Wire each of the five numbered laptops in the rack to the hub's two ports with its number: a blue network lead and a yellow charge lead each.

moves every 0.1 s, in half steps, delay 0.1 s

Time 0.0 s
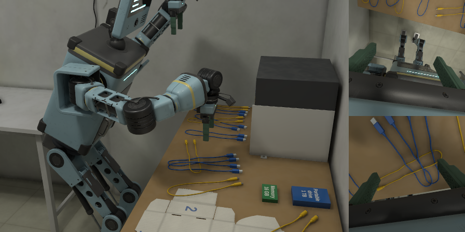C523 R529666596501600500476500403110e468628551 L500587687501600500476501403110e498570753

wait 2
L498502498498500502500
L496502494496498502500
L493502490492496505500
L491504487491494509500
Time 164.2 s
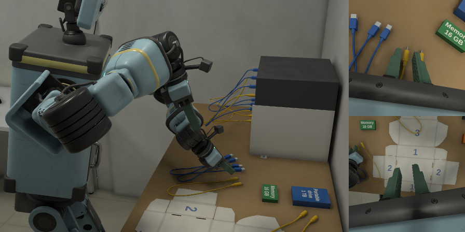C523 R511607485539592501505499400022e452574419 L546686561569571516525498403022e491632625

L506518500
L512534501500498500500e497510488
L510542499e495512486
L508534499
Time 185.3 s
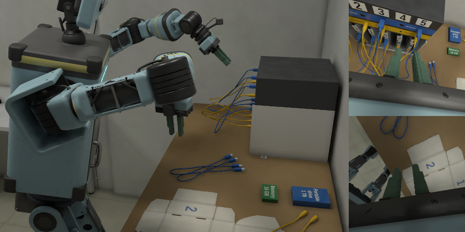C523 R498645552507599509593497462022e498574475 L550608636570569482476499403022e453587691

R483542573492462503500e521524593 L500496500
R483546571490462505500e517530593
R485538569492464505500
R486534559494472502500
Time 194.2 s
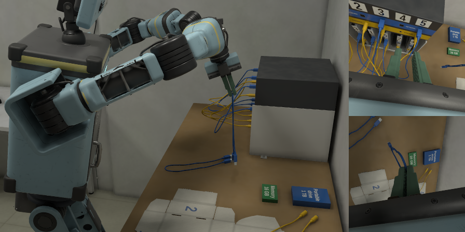C523 R546617569536593499593464496003e497567499 L550608636570569482476499403022e453587690

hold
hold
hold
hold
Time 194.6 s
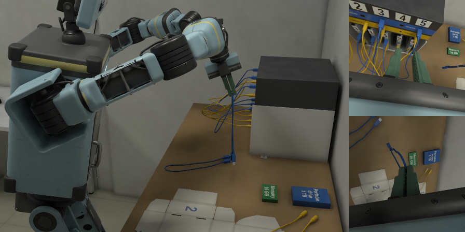C523 R546617569536593499593464496003e497567499 L550608636570569482476499403022e453587690

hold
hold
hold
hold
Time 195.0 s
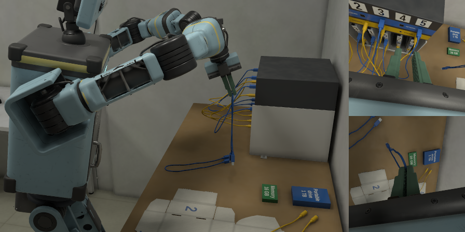C523 R546617569536593499593464496003e497567499 L550608636570569482476499403022e453587690

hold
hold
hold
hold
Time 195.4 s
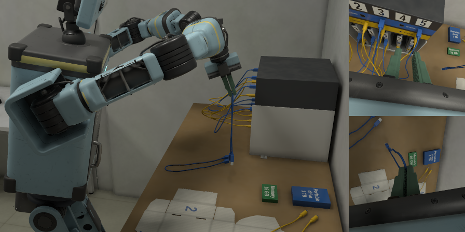C523 R546617569536593499593464496003e497567499 L550608636570569482476499403022e453587690

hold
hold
R496524500
R494550500
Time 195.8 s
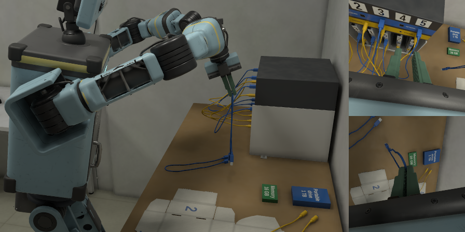C523 R546617569536593499593464495003e497567498 L550608636570569482476499403022e452587690

R490570501e510524495
R484576499500500502500e510524495 L500500500
R466580500e510524493
R448582502500500504500e509526491
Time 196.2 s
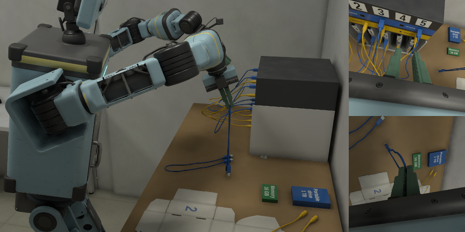C523 R542634569535594498594465495003e499573497 L550608636570569482476499403022e453587691

R428568505e506518494
R414558504500500504500e504512496
R408554504500500506500e504512500
R408556504501500508500e504514506
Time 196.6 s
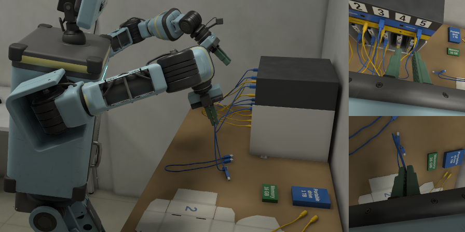C523 R527647570533594499594467495003e500576496 L550608636570569482476499403022e453587691

R412558504501500508500e505518512
R414560504501500508500e505522516
R416566504501500508500e506530522
R418566504501500510500e504534524
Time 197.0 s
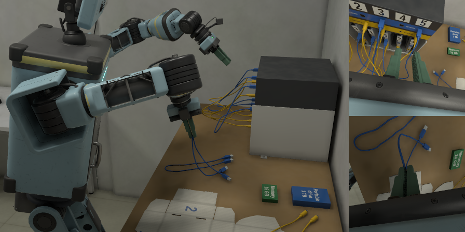C523 R506661571527596499596473495003e501581500 L550608636570569482475499403022e453588691

R422572504501500510500
R426574505501500510500
R432580503501500512500
R440580502501500512500
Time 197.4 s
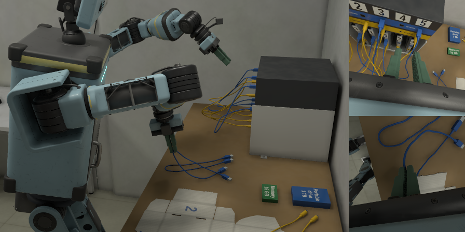C523 R491677572519598500598481495003e502591505 L550608636570569482476499403022e453587691

R450574504501500510500
R462562503501500508500e497542520
R470552502501500508500
R474544500500500506500
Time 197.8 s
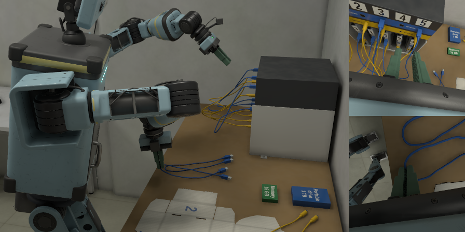C523 R482690572514599500599487495003e502601509 L550608636570569482476499403022e453587691

R484526501
hold
R500500500
hold
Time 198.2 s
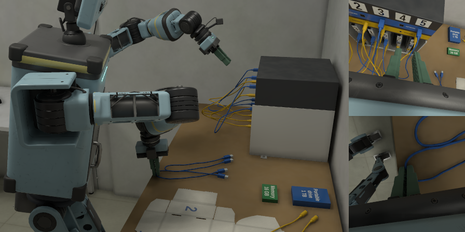C523 R480695572512599500599488495003e501604510 L550608636570569482476499403022e453587691

hold
hold
R500500500500500500519
hold
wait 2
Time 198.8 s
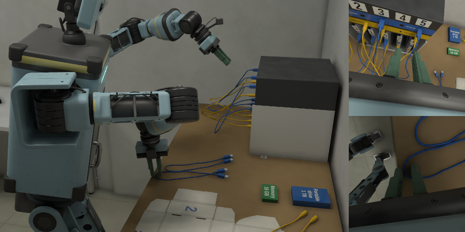C523 R480695572512599500599488495022e501604510 L550608636570569482476499403022e453587691

R500486500 L495510490500498502500
R500460500 L488530471500494504500
R503440488500498500500 L479552451500490504500
R510436469498494500500 L471566436500488506500e525504486
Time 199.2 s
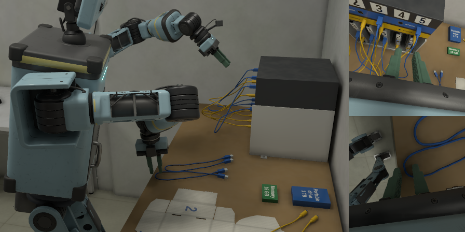C523 R480690572512599500599488495022e502599508 L549612632569571484478498402022e455588690

R516442447496490500500 L467574430500486506500e535504480
R523450428496488500500e505446427 L467574428500484506500
R526456414496486500500e500448412 L467578428500484506500
R528456410496484498500e493450404 L469572428500486506500
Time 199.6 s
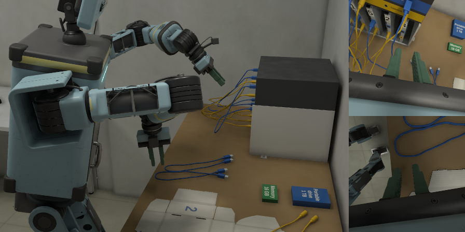C523 R484678559512599499599488503022e503588493 L542628617567574491489498401022e463590684

R526458408496484498500e487454403 L467576428501486508500
R528456408496484498500 L467576428500486506500
R530454410496484498500 L467576428500486506500
R530456410494484498500 L467574428500486506500
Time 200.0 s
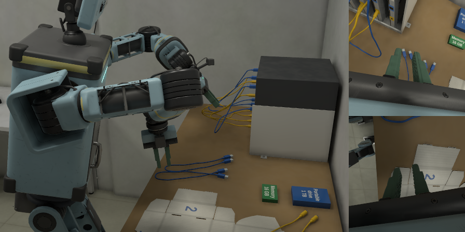C523 R490668540514599498598487515022e499579471 L535644601564577498500498400022e476596673

R530456410494486500500 L465574428500484506500
R532452414496486500500e445468402 L465574428498484506500e551540422
R536450417496484498500e439470408 L465574428498486506500e544542419
R538448419496484498500e436478414 L465574428500486506500e538548415
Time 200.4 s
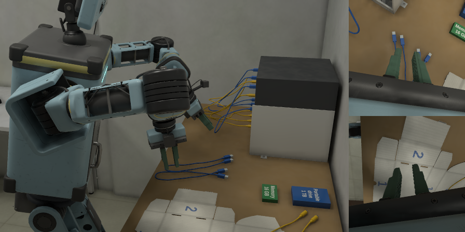C523 R497658521515599497596487526022e487572450 L528660586560580504511497401022e488604657

R537454429496486498500 L467570436500488506500e530550420
R532462446496488498500 L476554448500490504500
R520476467 L484536467500494504500
L493514486
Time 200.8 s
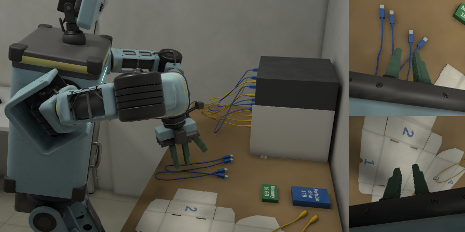C523 R504649507516599496592486536022e477571438 L522674573556582510520498402022e492613642

R502498500500498498500
hold
R500500500500500500500
L504502498500504498500
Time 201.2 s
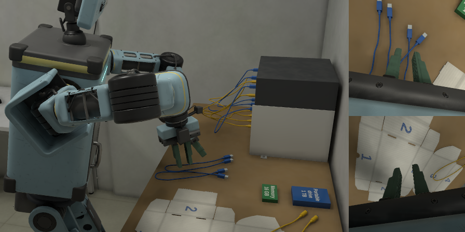C523 R504648506517598496592486537022e477571437 L521675573555583510520498402022e492614642

L512510495500510494500
L522518492499518490500
L527524490499526486500
L529526488499530484500
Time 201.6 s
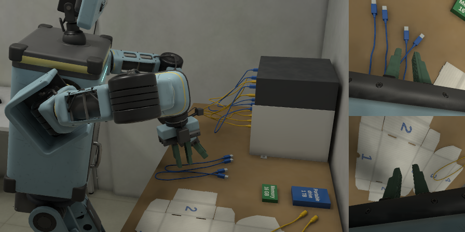C523 R504648506517598496592486537022e477571437 L525677571560580504511497401022e492615644

L531526488499530484500
L531526488497530484500
L531526488497530484500e491506515
L529526488499530484500e493506513
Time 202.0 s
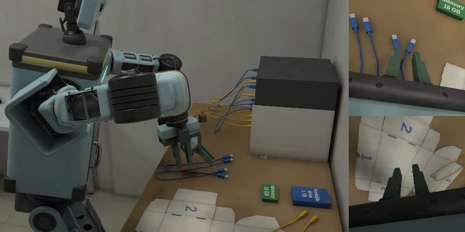C523 R504648506517598496592486537022e477571437 L532684568569571487485496401022e490617647

L529524486499530484500e493510513
L523530488499528488500e493516511
R500500500 L519528491499522490500e492516507
L512530495499514492500e494518502
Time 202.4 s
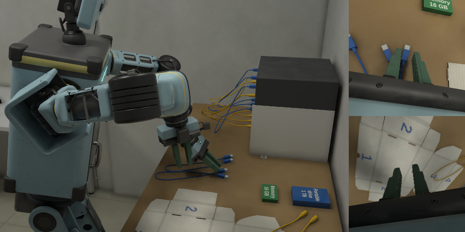C523 R504648506517598496592486537022e477571437 L537688566572564474468498405022e488620649

L504530498
L500522498
L500508498
hold
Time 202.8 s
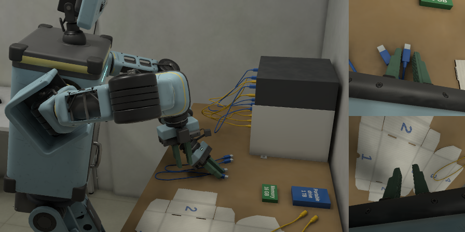C523 R504648506517598496592486537022e477571437 L538694565573562471464498407022e488623648

hold
hold
L500500500500500500478
hold
hold
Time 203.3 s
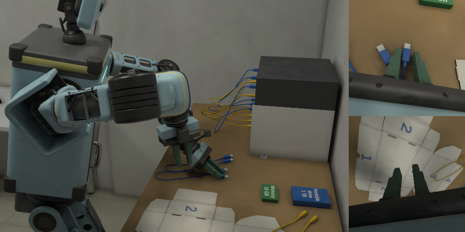C523 R504648506517598496592486537022e477571437 L538694565573562471464498407014e488623648

hold
L496486502
L490460505
L484430507498498500500e503456520
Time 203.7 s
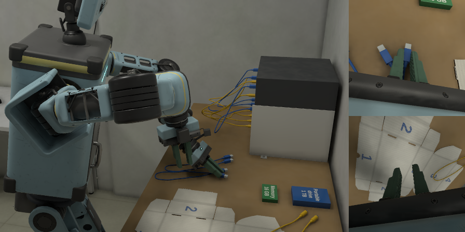C523 R504648506517598496592486537022e477571437 L536688566573562471464498407013e488621650

L479410510498496502500e504440524
L475400510e502436524
L475398510500496500500e498436524
L479400516500496500500e494436525
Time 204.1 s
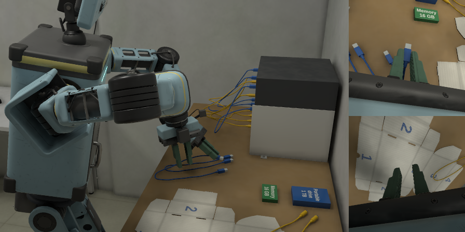C523 R504648506517598496592486537022e477571437 L532670568573562472466497406013e488608655

L486404527500496500500e486434533
L502424550500496502500
L523454575500496500500
L541480591500496500500
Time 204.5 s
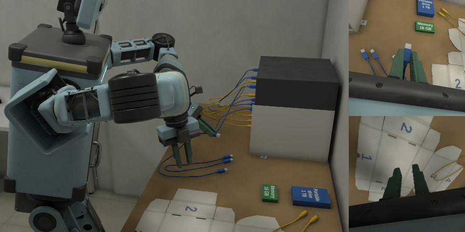C523 R504648506517598496592486537022e477571437 L532654578573563474468497405013e482597665

L547494597500496500500e449486566
L549498597500496500500e448484558
L547502595500496500500e450490552
L547500595500496500500e453492543
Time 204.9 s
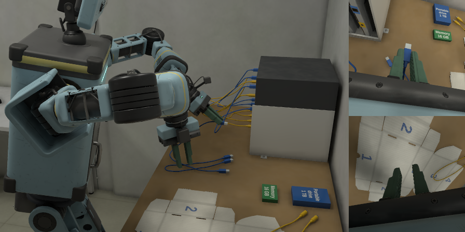C523 R504648506517598496592486537022e477571437 L542652598574562476471497404013e471594678

L547504597e459494537
L549498599500496500500e460492531
L547500597500496500500e468492524
L547500591500496500500e475490516
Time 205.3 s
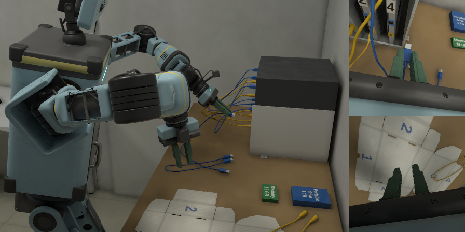C523 R504648507517598496592485537022e477571437 L552652619575562477473497404013e462593685

L544510583502496500500e487496509
L551512565
L555540544
L558542526500498498500
